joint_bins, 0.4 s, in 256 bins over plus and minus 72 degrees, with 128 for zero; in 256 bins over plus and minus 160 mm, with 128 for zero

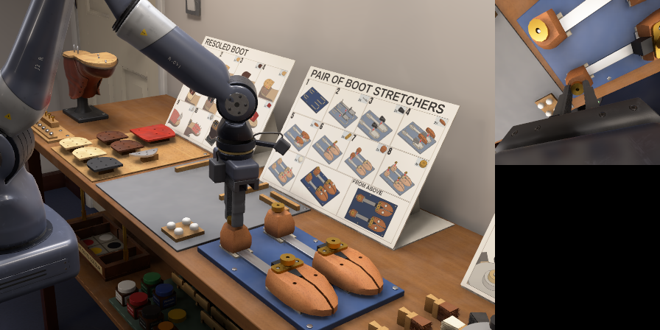R joints 38 33 94 0 53 -21, 393 -257 73, -1 1 -100, -28 -96 0, 23. Torso joints 456. Base. Camera -248 -1079 577, 59 72 -36, 78 -63 2

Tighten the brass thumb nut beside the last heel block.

128 128 129 129 127 214 0 128 128 128 128
